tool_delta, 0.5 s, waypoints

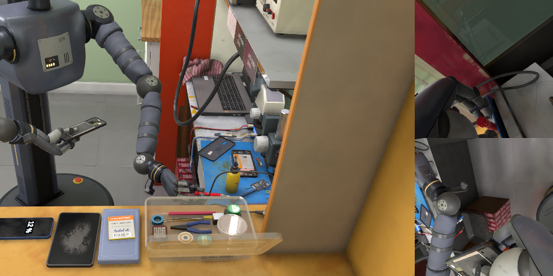R -335 796 1173, 67 -11 74, 28 95 -11, 1, tips 15 37 124, 21 54 126, 4 53 125, -12 51 120, -27 49 109. L 72 934 1092, 100 3 -1, 1 0 100, 19, tips 15 -30 124, 23 -64 125, 6 -64 125, -10 -40 66, -21 -39 60. Camera 1711, 6 55 83, 99 -10 0

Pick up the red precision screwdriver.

R500500500500500500499t506529487i498477488m501495498r501498499l500500500 L500500500500500500485t500494500i500511500m500508500r500500500l500500500
